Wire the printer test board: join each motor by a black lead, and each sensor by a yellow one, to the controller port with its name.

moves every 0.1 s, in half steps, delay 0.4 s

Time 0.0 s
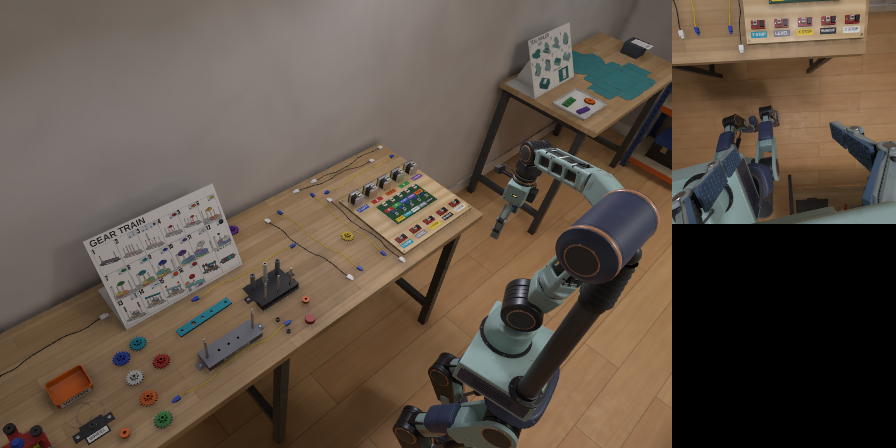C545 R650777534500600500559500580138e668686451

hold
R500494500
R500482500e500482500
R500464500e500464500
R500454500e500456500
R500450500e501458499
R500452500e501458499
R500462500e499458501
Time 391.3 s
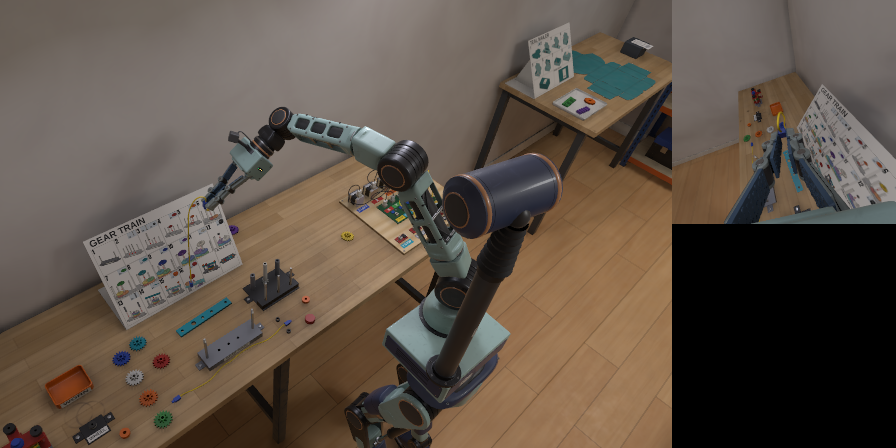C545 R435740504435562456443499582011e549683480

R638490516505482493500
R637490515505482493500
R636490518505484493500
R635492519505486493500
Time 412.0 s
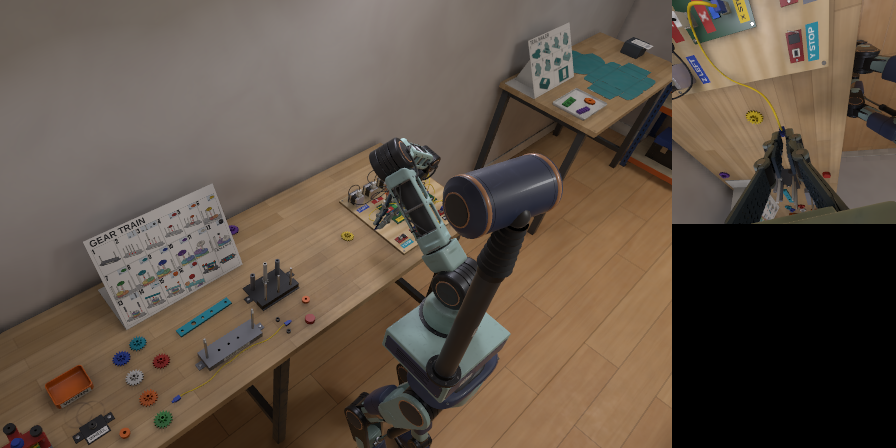C545 R566815569464593488567516428008e547708516

R588512563543506440500e427570466
R583514563543506440500e429586472
R572516557538504447500e442594482
R562522549532502455500
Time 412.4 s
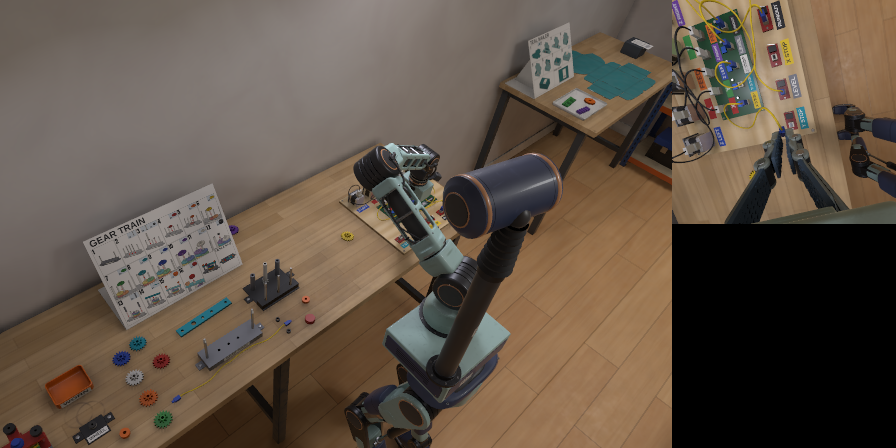C545 R591815582510598519567507426008e534712506

R547532538523502469500
R532540527515502478500
R520546517
R512548511
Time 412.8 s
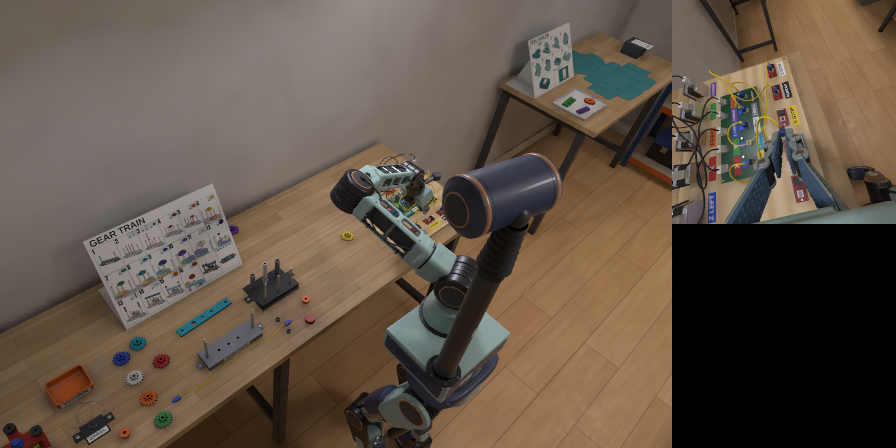C545 R605817593542581540566502425008e524726503

R508544509
R505536506e506520516
R503526503e504514510
R503516503e504506507
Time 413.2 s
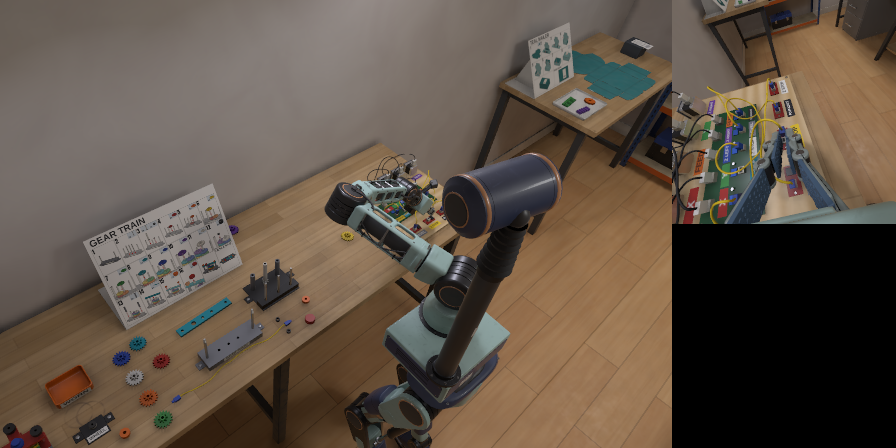C545 R612825598553571546566500425008e521739505

hold
hold
hold
hold
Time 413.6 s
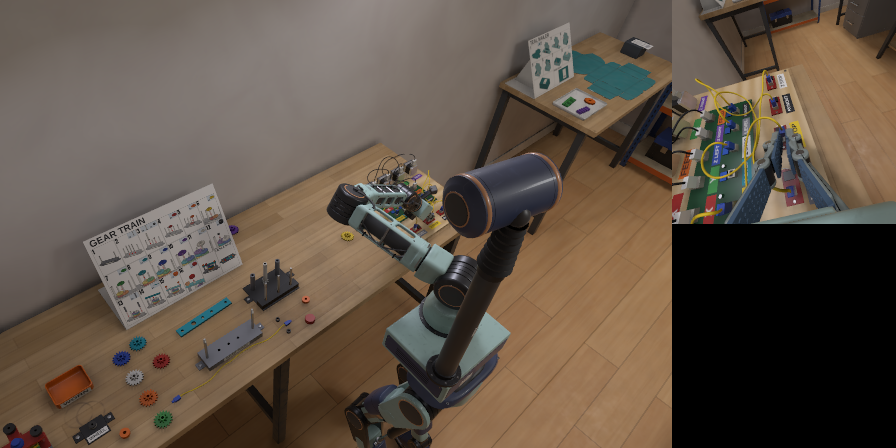C545 R613833600553571546566500425008e523743509

hold
R493500507494498500500
R490498509489498499500
R494498505492498500500e504498504
hold
R501502499
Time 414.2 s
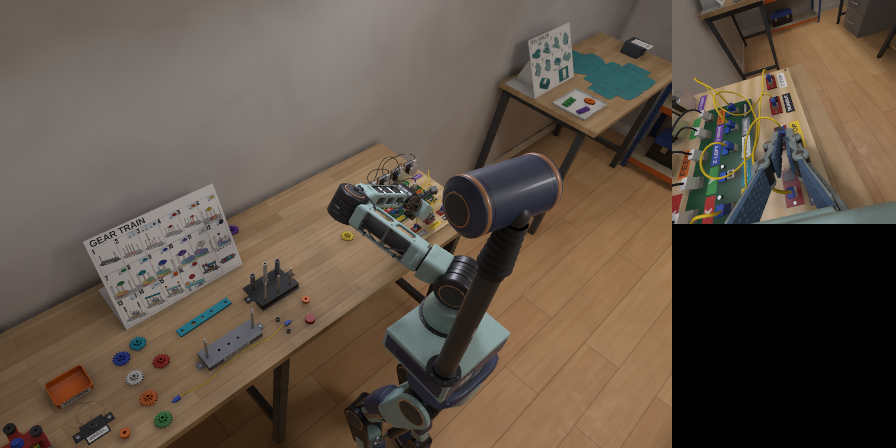C545 R613833600553571546566500425008e523743510

R500506500
R500508500
R500508500
R500508500
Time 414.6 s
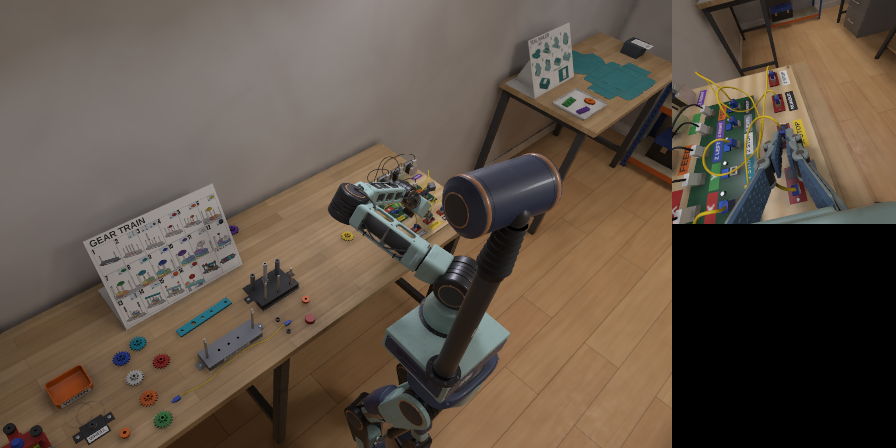C545 R612833601552573543567496426008e523744510

R499512499499500501500
R499516499
R499518499
hold
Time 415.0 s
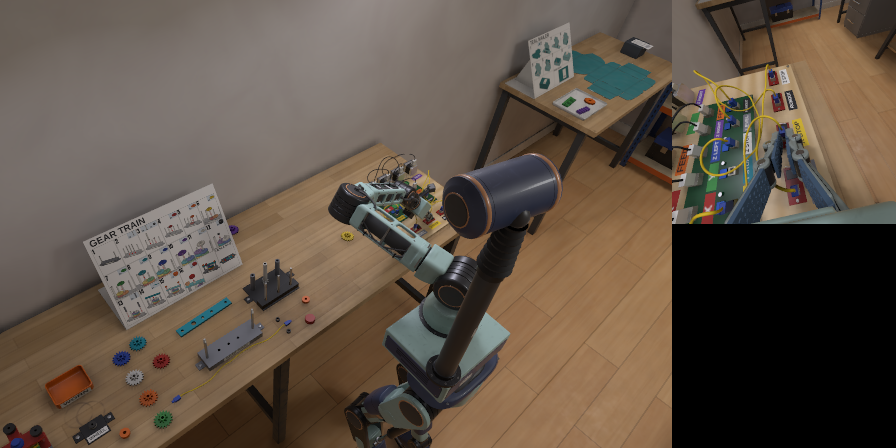C545 R612834601553573544567496426008e523744511

R500520500
hold
hold
R501506501
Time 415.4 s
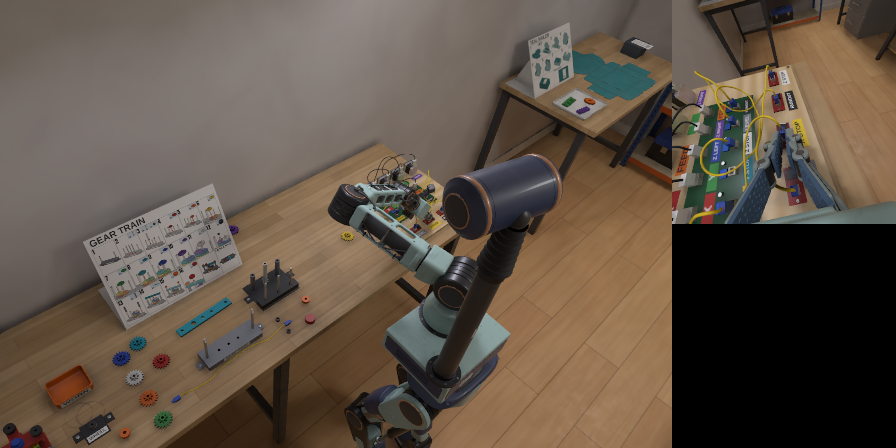C545 R612834601553572544567496426008e523745510

R503498503
R503496503
R501500501
R499504501
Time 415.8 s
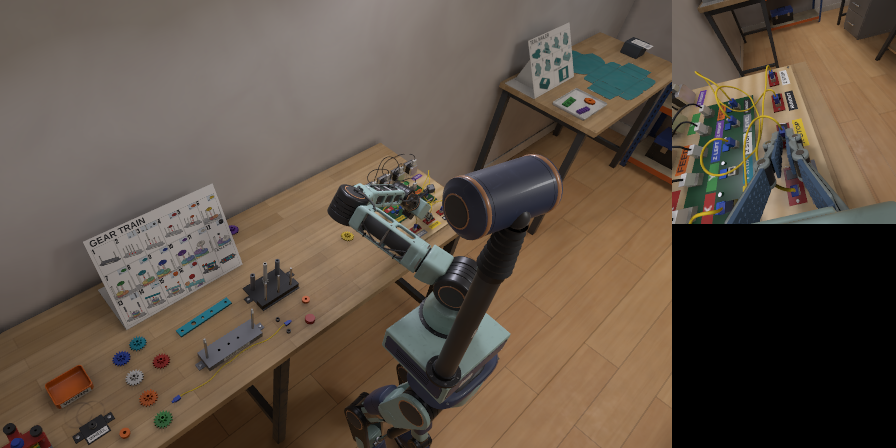C545 R612834601553572544567496426008e523745510

R499506501
R500508500
R500512500500500500500
R500516500
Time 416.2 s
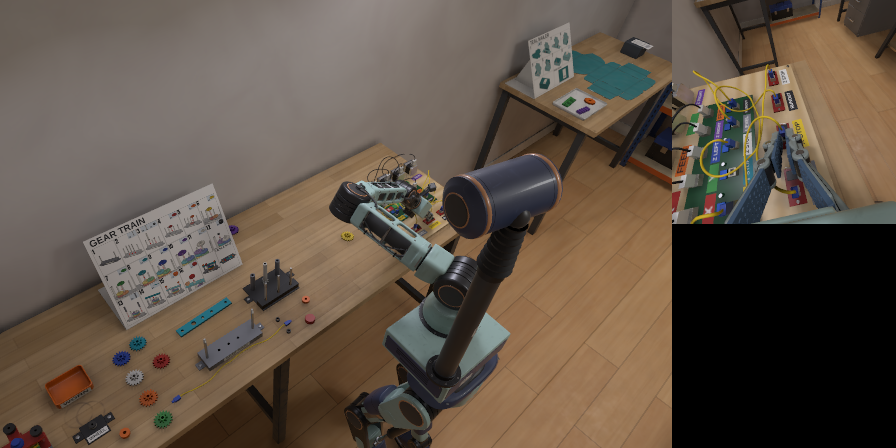C545 R612834601552574543567496426008e524744511

R500520500
hold
hold
R497506500
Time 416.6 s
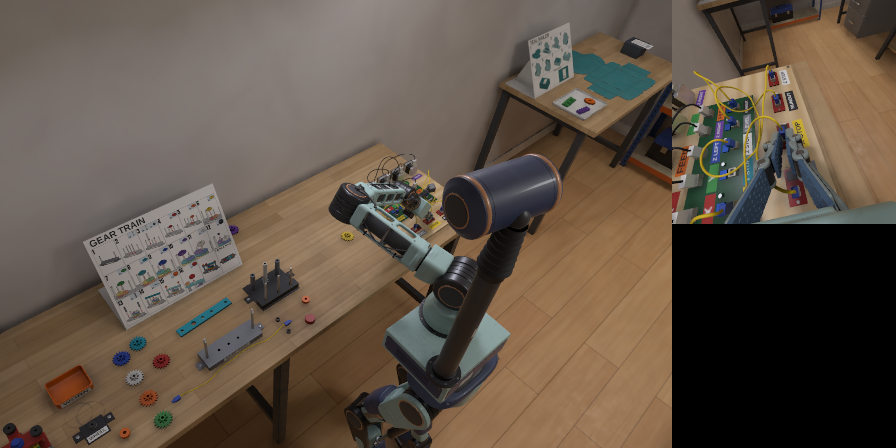C545 R612834601553572544567496426008e524744511

R496496498497500503500
R496496498499500501500
hold
R500504500
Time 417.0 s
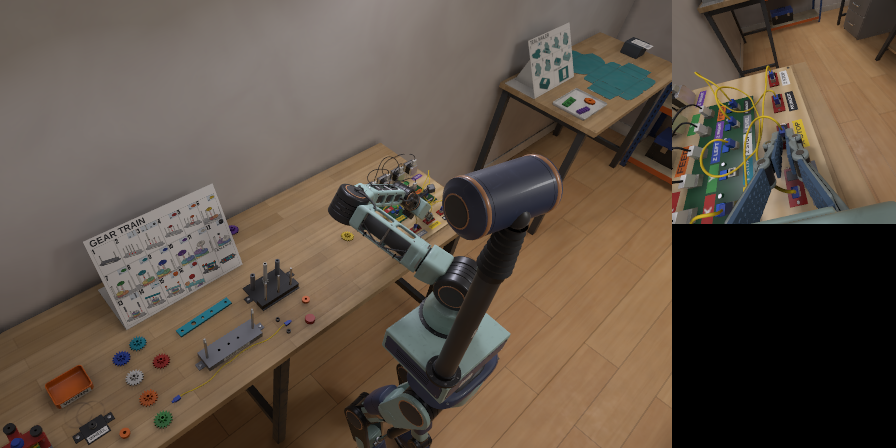C545 R612834601553572544567496426008e523744511

R500506500
R500508500
R500510500
R500514500e500512503
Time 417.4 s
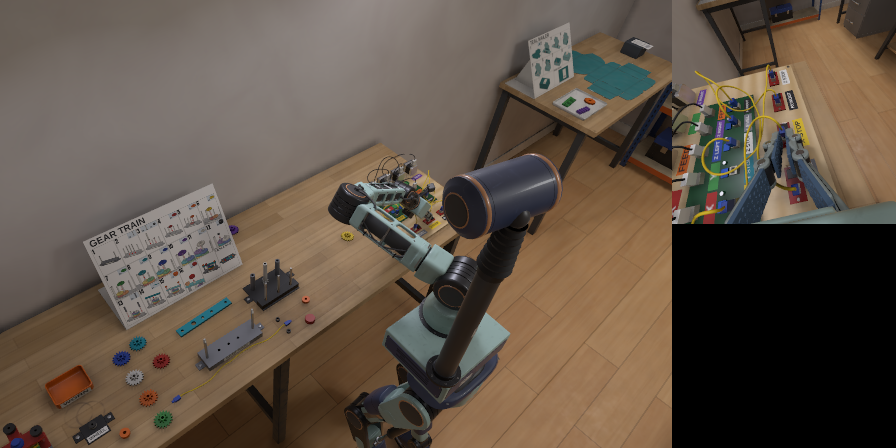C545 R612833601553573544567496426008e523744510

R500518500
hold
hold
R500504500499500501500
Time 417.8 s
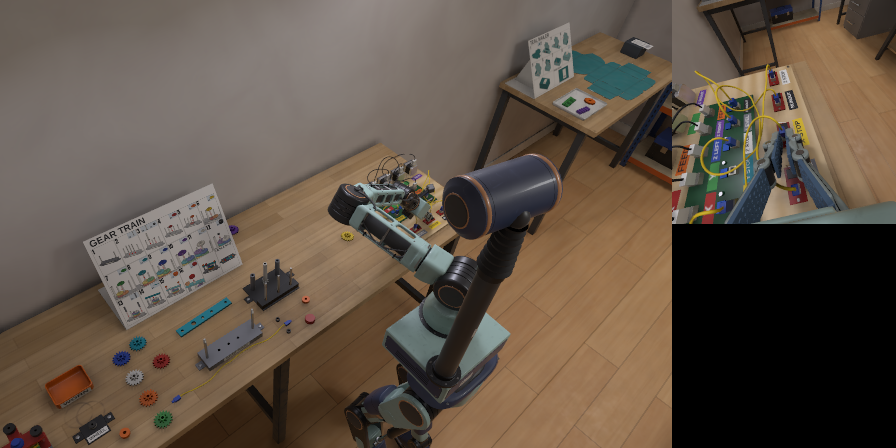C545 R612834601553572544567496426008e523745510

R500488500500500500500
R499470501
R496452501500500503500
R480448499494502508500
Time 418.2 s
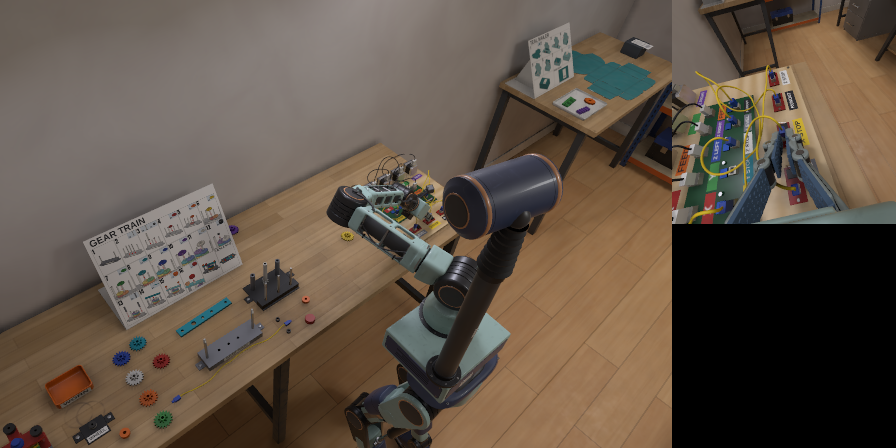C545 R611834601554572545567496426008e522746510

R462444499486504515500e498468486
R438446496477506526500e509464498
R418448495470508535500
R400452496465510542500
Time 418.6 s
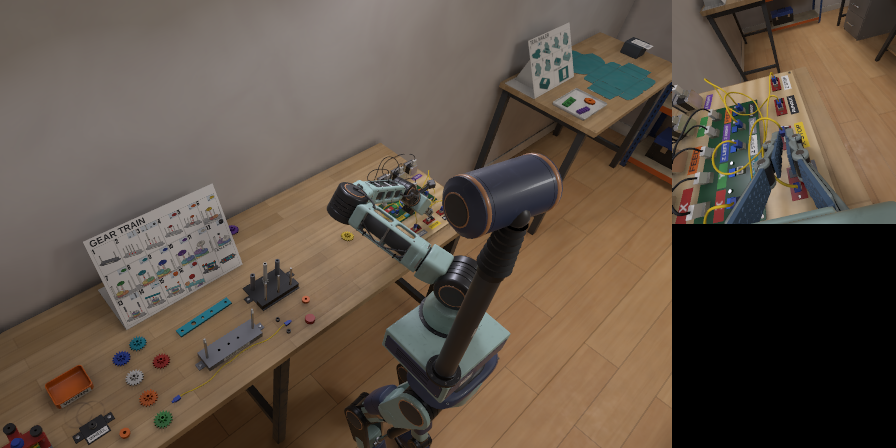C545 R611827601552573544567497426008e522742508

R387456493463512546500
R380462492463514546500e552458540
R377470491466514546500e550474541
R376484493470512545500e546486539
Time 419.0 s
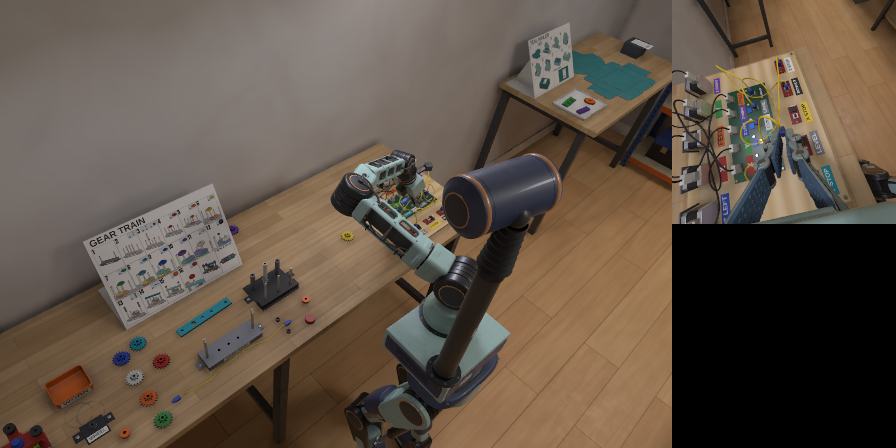C545 R593814600534591524563498422008e527729509

R374494491475512544500
R372502491475514544500
R374512491476514543500
R377526491478514541500
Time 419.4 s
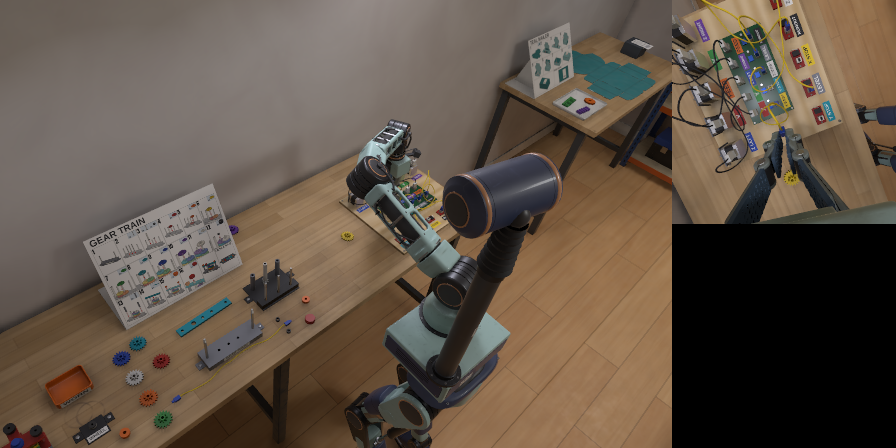C545 R570809599507600502556498417008e534724515

R382538490481516541500e518532529
R383548489482516543500e513540526
R387556491483516542500e513544526
R398560494485516537500e511548525
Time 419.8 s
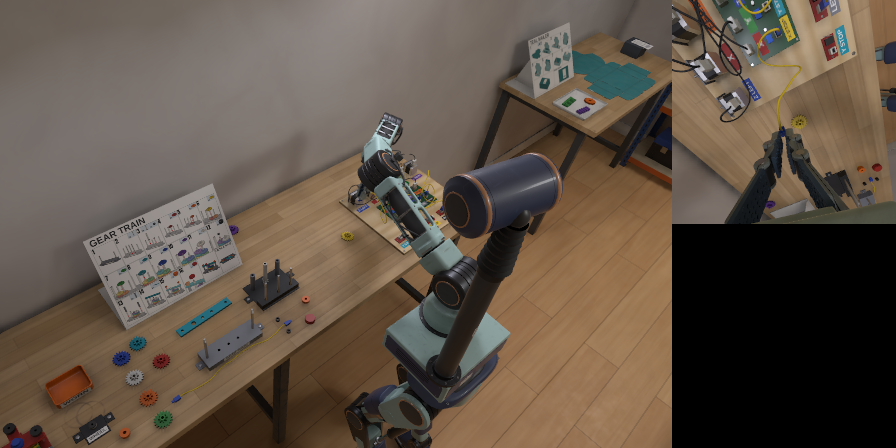C545 R544810597477596485548498412008e542724522

R414562494488514535500e509550522
R434560495491510526500
R455554497495508518500
R475548499498506510500
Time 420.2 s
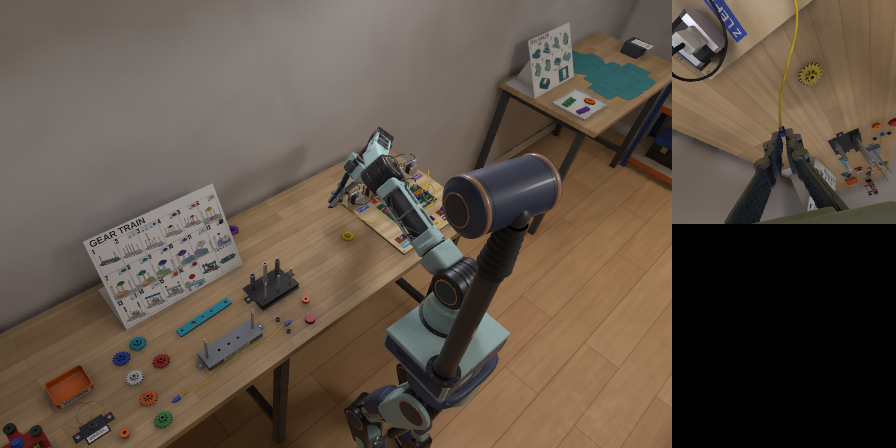C545 R520821595449583478539499408008e546732528

R489542499
R497534500
R500526500
R500520500
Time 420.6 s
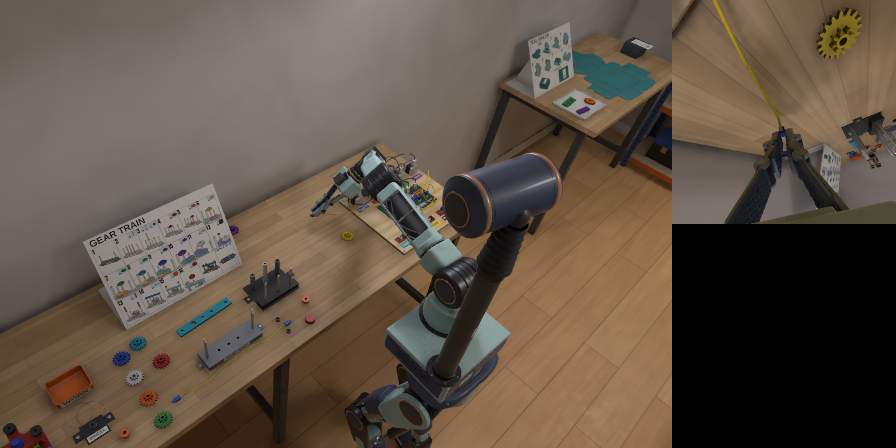C545 R507833595434572477533500406008e548742532

R499512501
hold
hold
hold
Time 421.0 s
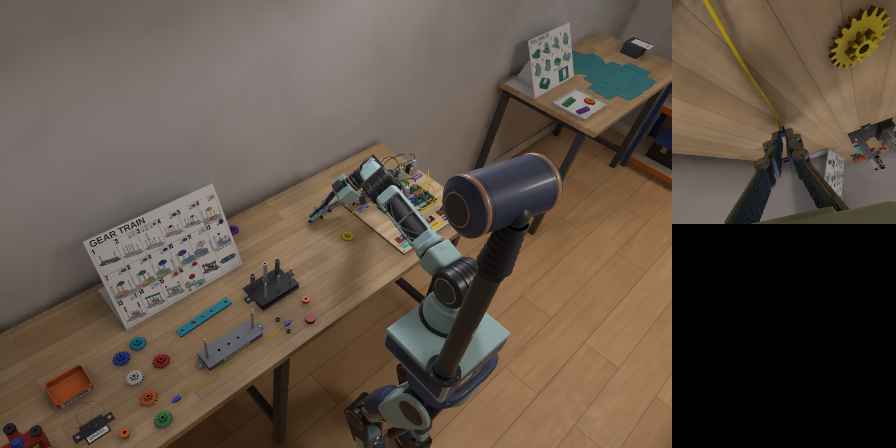C545 R507840594434571477532500405008e548746533

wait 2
R501500499500500500524
hold
R500500500
hold
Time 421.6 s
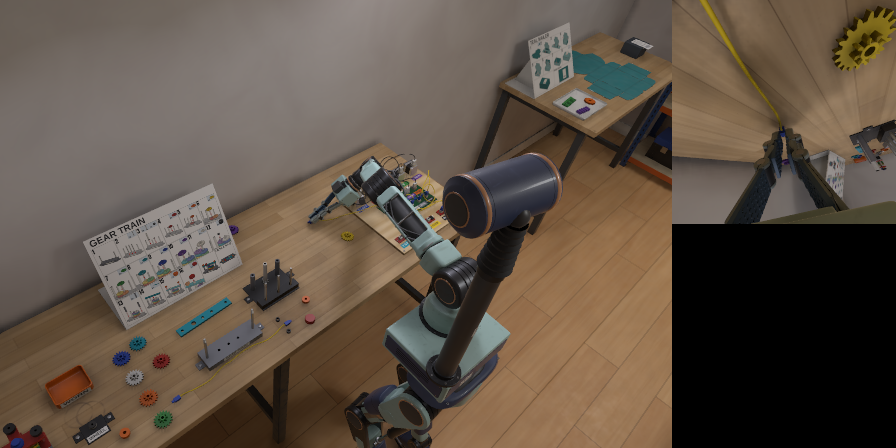C545 R507841595434571478532500405008e548748534

hold
hold
hold
hold
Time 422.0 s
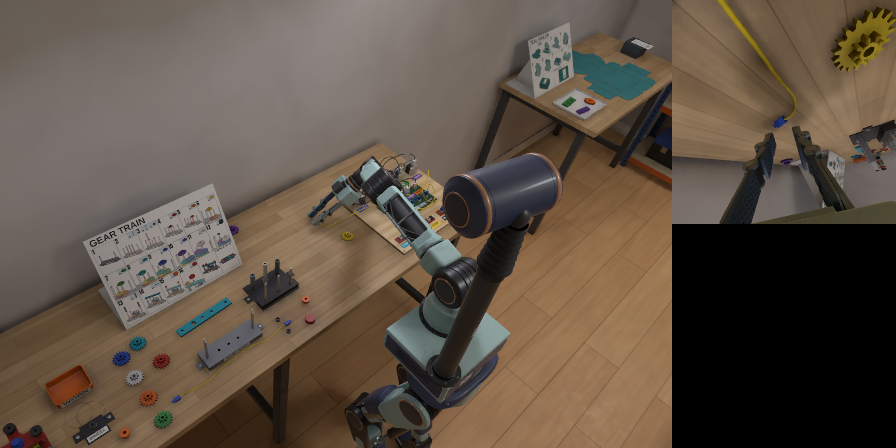C545 R507841595434571478532500405032e548747534

R508492503
R524476508
R533464513e511482503
R536460513e512482505
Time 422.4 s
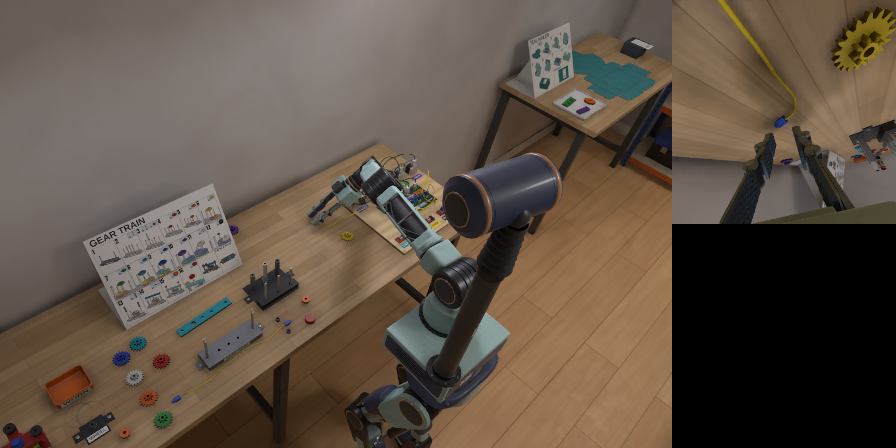C545 R507841595434571478532500405032e548747534

R535464512e514484506
R536462513
R529470512
R514486504
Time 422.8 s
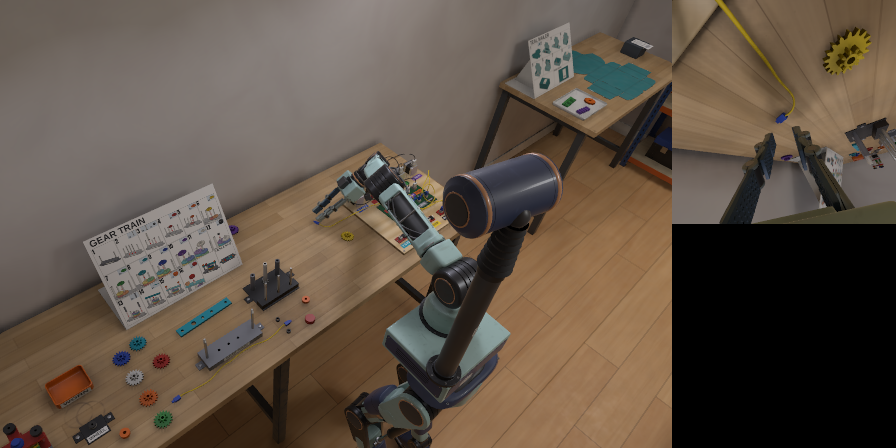C545 R512835596434571478532500405032e550745534

hold
hold
hold
R504502496500506503500
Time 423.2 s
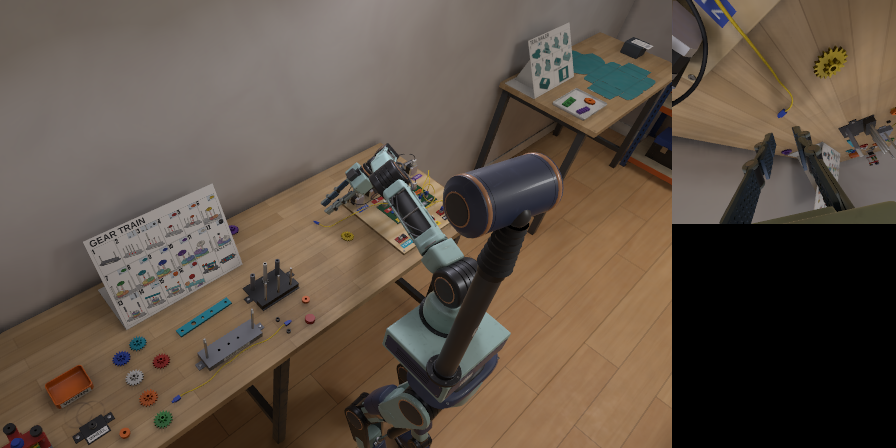C545 R519828599434571478532500405032e553741535

R515502490500514503500
R528504478500526503500
R540508467499538501500
R551512455498552504500e475434460
R553514448498560504500e476436458
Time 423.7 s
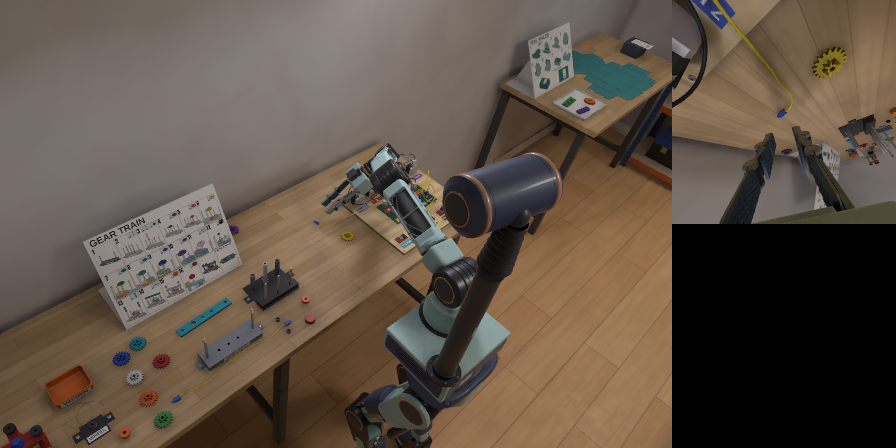C545 R519829598433571479530500405032e553740535

R533516452498566504500e474440453
R501514465498564504500e469452450
R473514481498556504500e463466450
R458510495500546503500e459478451
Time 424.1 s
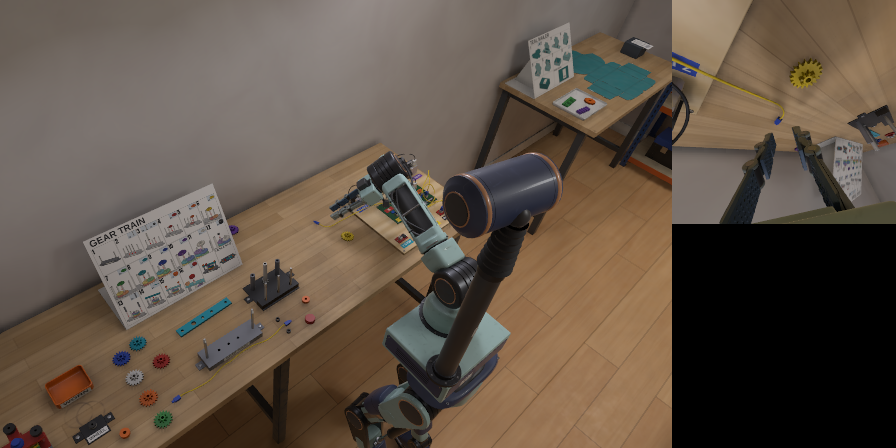C545 R527830592427569499503501400032e549728529

R461506505499530501500
R471502507500518500500
R487500506500510500500
R494500500
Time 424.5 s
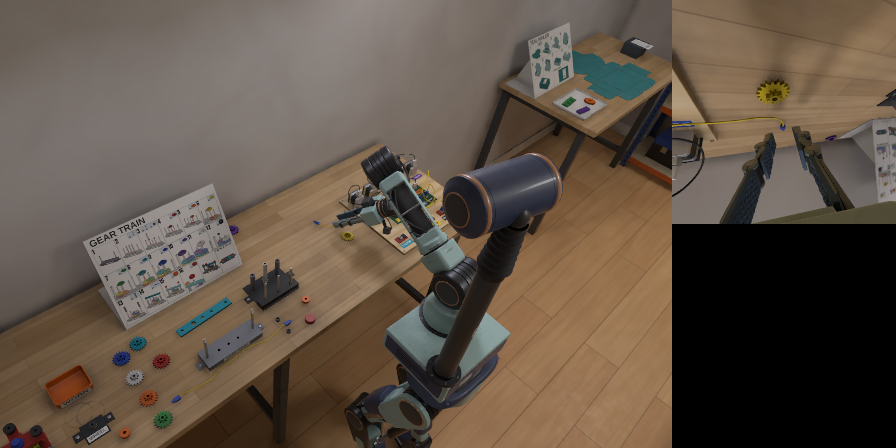C545 R527833584433565536453500412032e540717516

hold
hold
hold
R494504508493498504500
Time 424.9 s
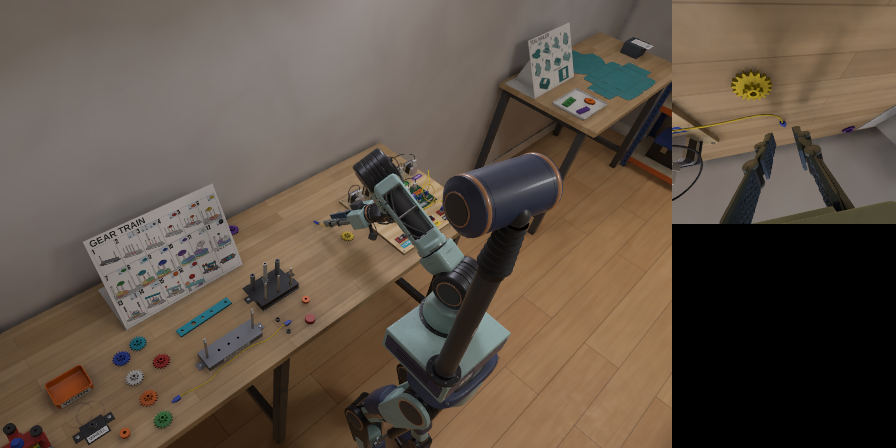C545 R522833585438565544443500418032e537716513

R486508515485498508500
R477516526475496511500
R470522532469494514500
R471526531474494513500
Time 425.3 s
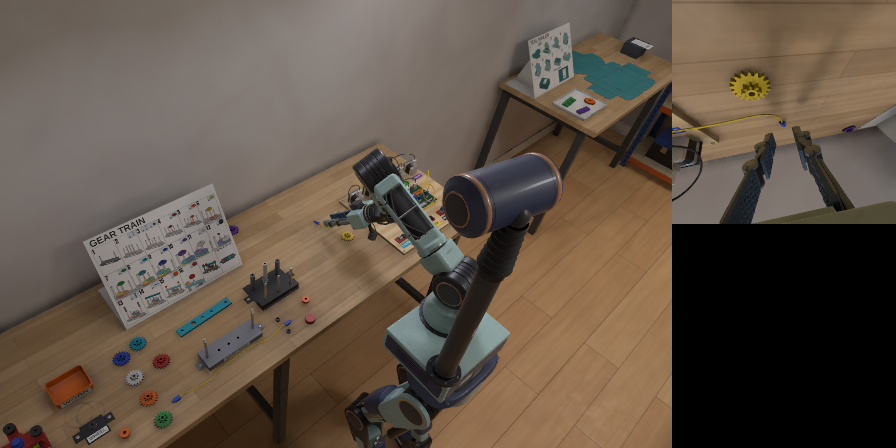C545 R522834586437565543443498418032e538716514

R477526523483496507500
R482522513493500504500
R485518508
R490512504500500500500e492516500
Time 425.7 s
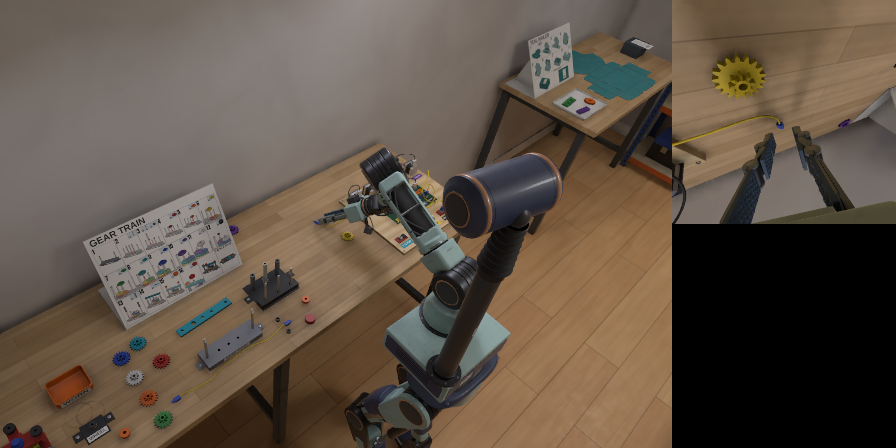C545 R517838591430566529446479418032e543720521

R496508501
hold
R497502500500500500468
hold
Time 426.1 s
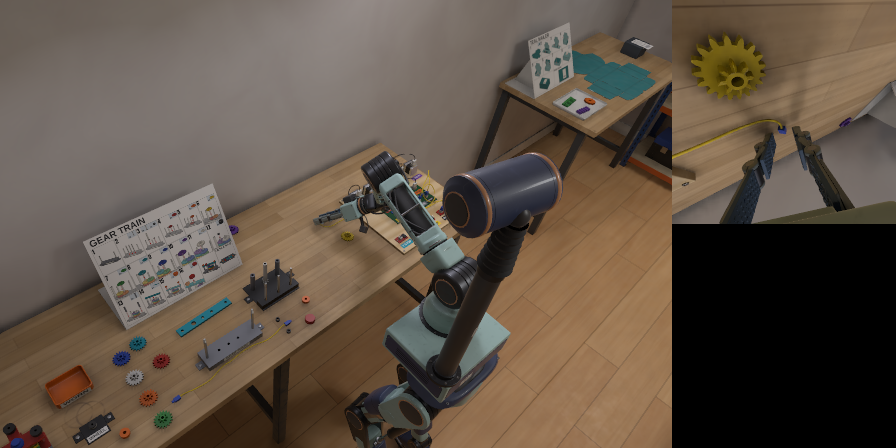C545 R513842594428565525447473419032e545727526

hold
R500500500
hold
hold
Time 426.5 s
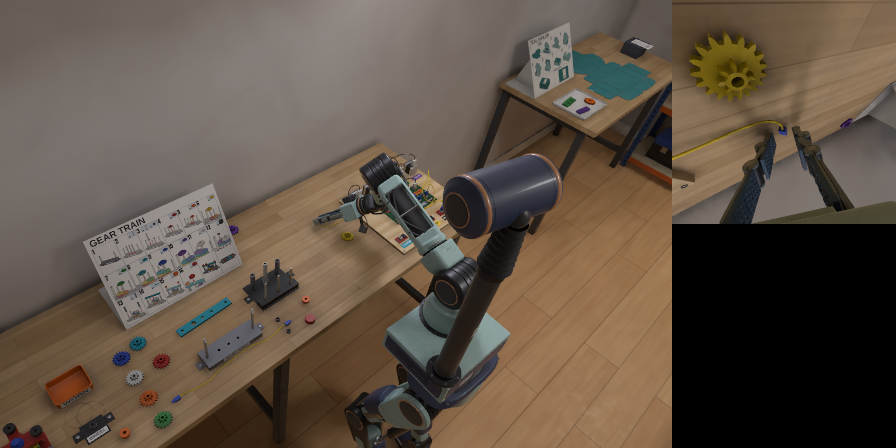C545 R513843594429565525447473419029e544728525

hold
hold
R501494501
R503486500500498500500
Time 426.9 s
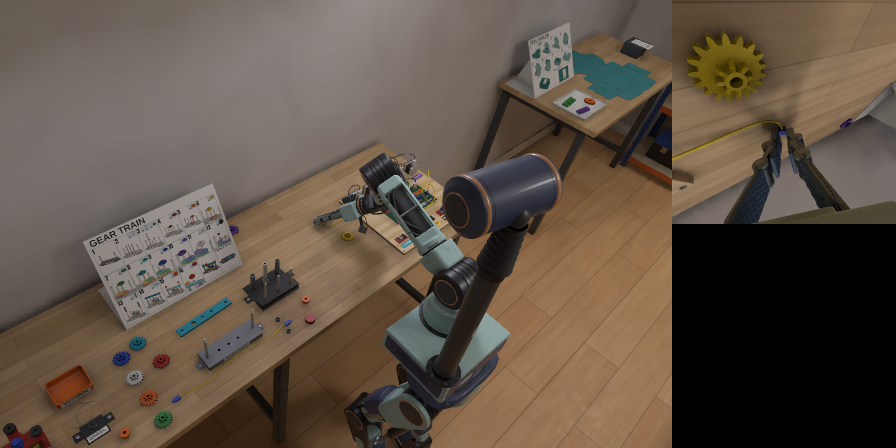C545 R513843594428565525448473419011e544728525

R506472500500496500500
R508462500499492499500
R513454502498482494500
R514452504498468491500
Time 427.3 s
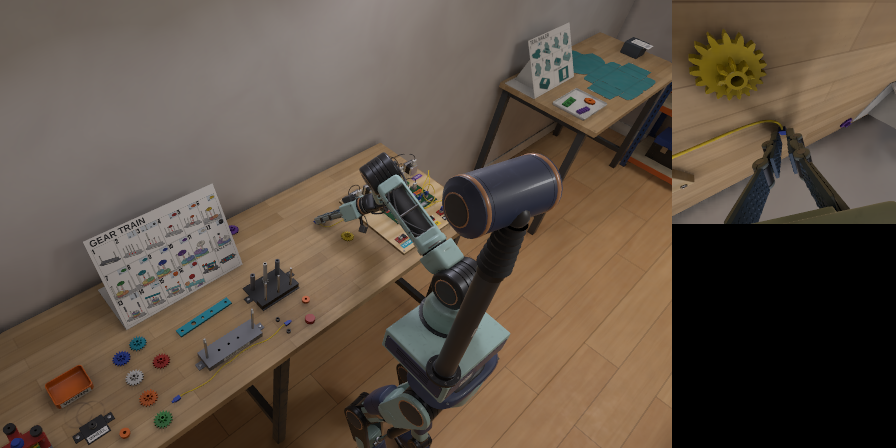C545 R513842594428565525448473419011e544728525

R515456502496452487500e513508515
R521462503498442483500e513524521
R523468501498436480500e515536526
R523470501501434480500e517544528
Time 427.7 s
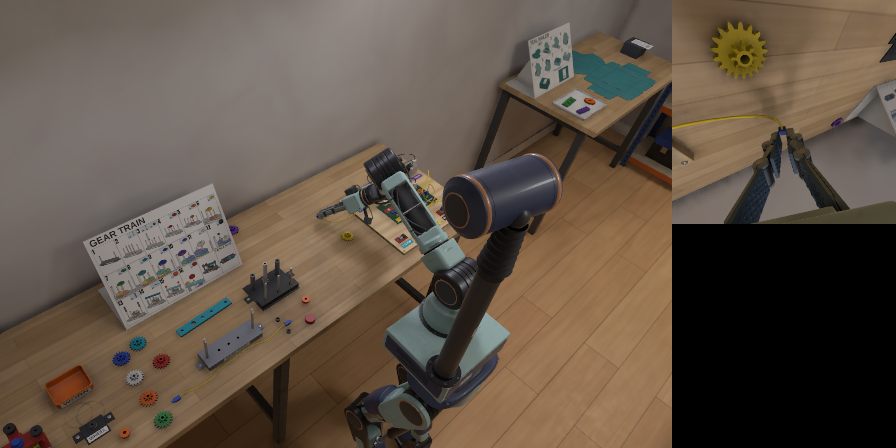C545 R515834594428568517455474415011e546723525

R528470502504432478500
R532474503507432478500
R541476507513434478500
R552480510515434478500
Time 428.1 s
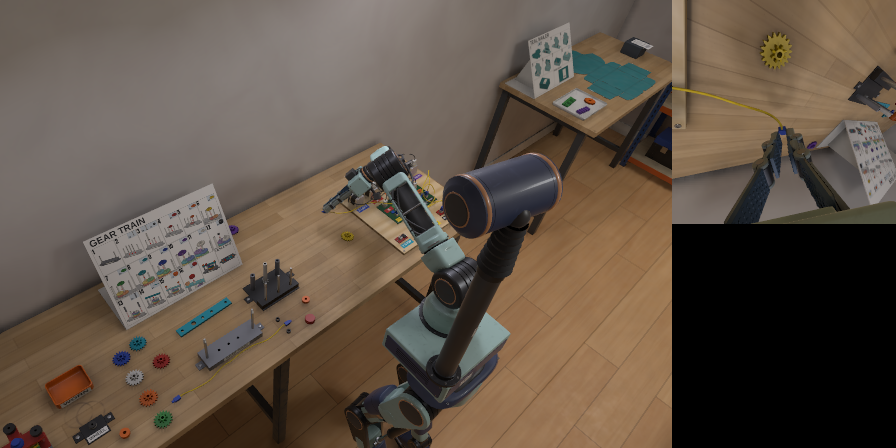C545 R520824595441578481498476403011e550729530

R564484512520434477500
R574492514523436477500
R578492516524438479500e466484474
R580492517528438480500
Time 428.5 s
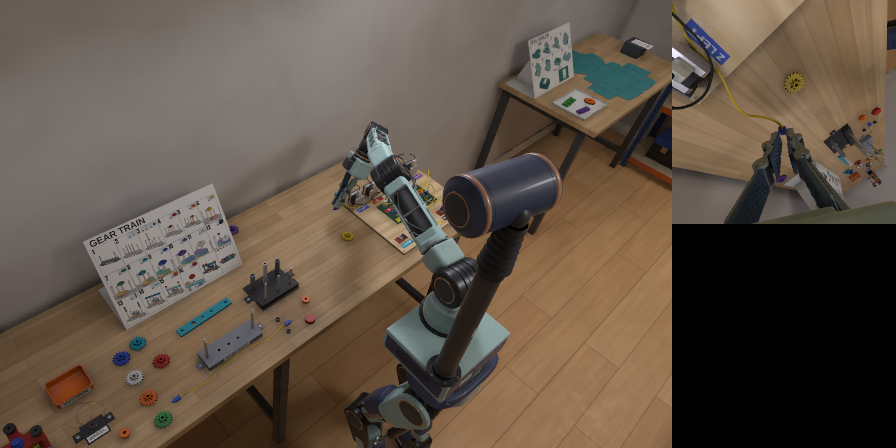C545 R527820596466587465537478410011e553736534

R583494518531438483500
R585494518533436486500
R590492519537438491500
R595490520540440494500
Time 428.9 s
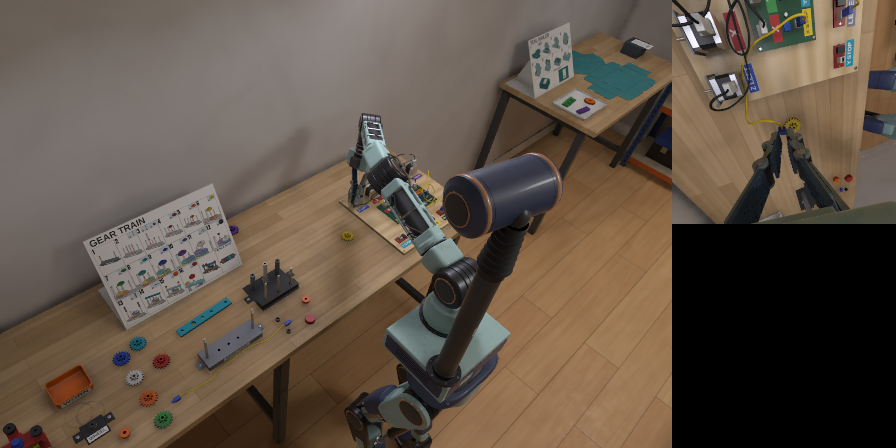C545 R544817599497596471572482433011e551736533

R599488521540440497500e503418449
R598488523540444499500e532416466
R585490518534452502500e558418483
R571490514528460504500e574426496
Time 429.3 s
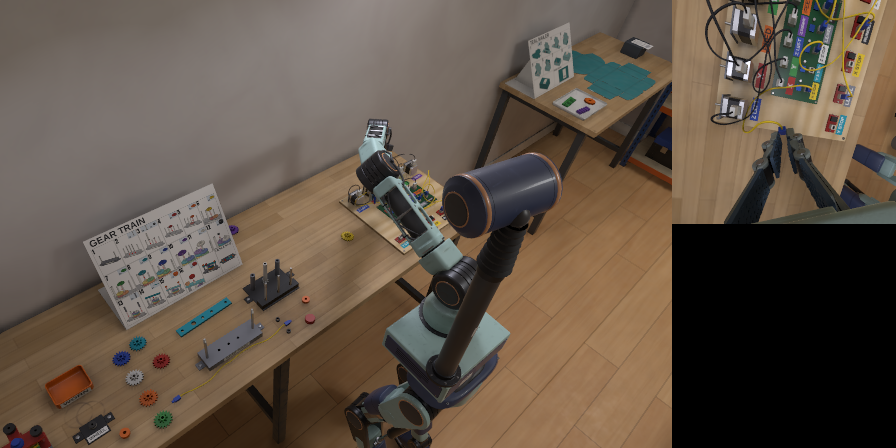C545 R562815603513599499594488469011e541723521

R549494510520472504500e566450502
R529496506511484503500
R513498502506494500500
hold
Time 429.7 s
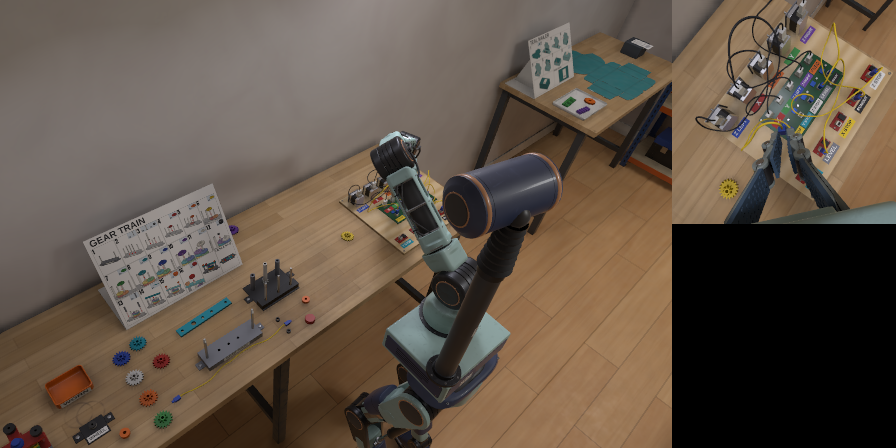C545 R584812607506595531599491508011e552702514

R497500500500500500500
hold
hold
B499500500
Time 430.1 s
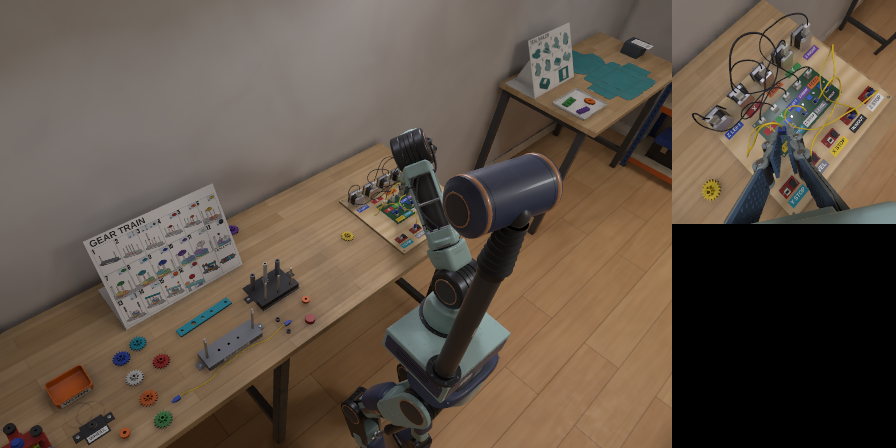C545 R588812608502593537599492515011e558698514

B491504500
B479511500
B468517500
R502496496 B466518500
B475513500
